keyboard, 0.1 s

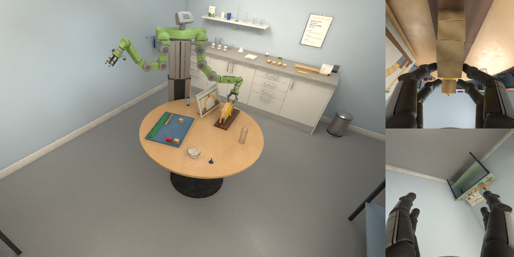R -740 767 1941, -61 71 -35, 14 -34 -93, 126, tips 18 -74 147, 18 74 147, -18 74 147, -18 -74 147. L 488 1153 2023, -34 73 -60, 88 1 -48, 42, tips 18 29 147, 18 -29 147, -18 -23 146, -18 24 146. Base. Camera 1332, 3 61 79, 100 -6 0

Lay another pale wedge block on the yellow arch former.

L> z4 thumb 0 2 0 index 0 -2 0 middle 0 -2 0 ring 0 2 0
